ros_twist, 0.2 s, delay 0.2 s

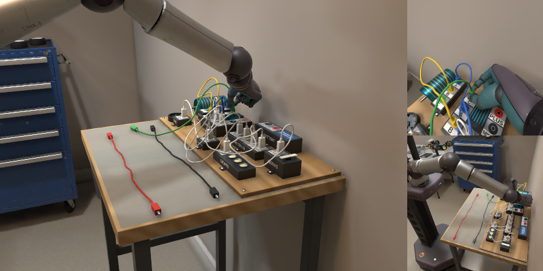R 766 127 894, -13 61 -78, 97 26 5, 1, tips 16 36 124, 16 58 126, 6 45 63, -10 43 56, -22 41 51. Base. Camera 265 -842 1190, 36 87 -34, 92 -39 -2

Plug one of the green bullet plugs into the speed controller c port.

twist: {linear: {x: -0.005, y: -0.001, z: -0.007}, angular: {x: 0.02, y: -0.03, z: -0.01}}
gripper: {position: 0.000}
thumb: {thumb_x: -0.006, thumb_y: 0.011, thumb_z: -0.009}
index: {index_x: 0.006, index_y: -0.013, index_z: -0.005}
middle: {middle_x: 0.000, middle_y: 0.000, middle_z: 0.000}
ring: {ring_x: 0.000, ring_y: 0.000, ring_z: 0.000}
little: {little_x: 0.000, little_y: 0.000, little_z: 0.000}
cmd_vel: {linear: {x: 0.000, y: 0.000}, angular: {z: 0.00}}
